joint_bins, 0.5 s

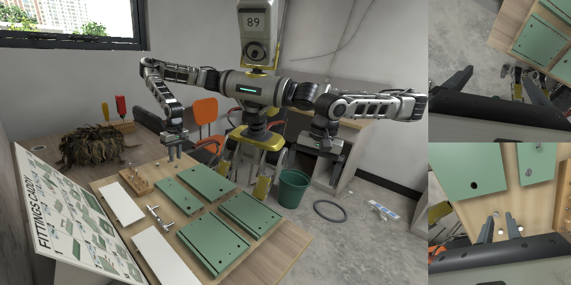R joints 105 48 -124 122 -94 65 -5, 358 -191 72, 0 1 -100, 97 -23 0, 26. L joints 129 81 -123 126 -82 91 -137, 330 330 190, 0 0 -100, 0 -100 0, 110. Torso joints 355. Base. Camera 949 366 533, -77 -47 -43, -55 83 6

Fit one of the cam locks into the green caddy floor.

113 134 131 132 111 129 137 60 128 128 128 128 128 128 128 255 127 128 128 128
